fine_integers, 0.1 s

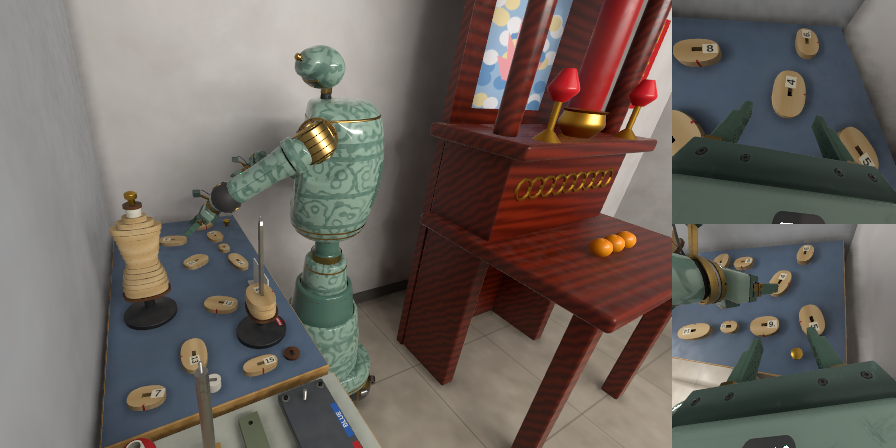R 447 -150 946, 49 58 -65, 77 -64 0, 62. L 538 37 870, 70 16 -70, 23 -97 1, 84. Base. Camera -57 1206 1485, 2 -91 -42, -99 -6 8
44734,-14997,94607,-23257,-10941,-10738,6216,53756,3701,87016,-28015,-3347,-11825,8423,0,0,0

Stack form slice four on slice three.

44711,-14962,94631,-23249,-10969,-10711,6216,53835,3383,86570,-28041,-3230,-11837,8423,1,2,0
